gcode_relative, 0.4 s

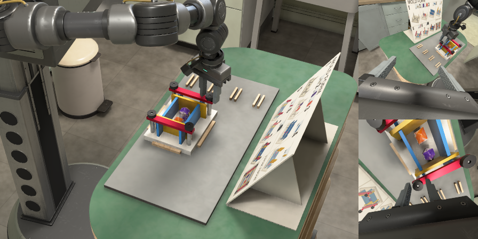R 531 -24 104, 0 0 -100, -90 43 0, 38. L 510 370 295, 43 -68 -59, -85 -53 0, 110. Base. Camera 821 -1314 1246, -21 70 -68, 96 28 -1

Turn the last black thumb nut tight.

T1 G91 G1 X0.1 Y-1.2 Z8.8 A-0.3 B0.0 C1.8 S37.8
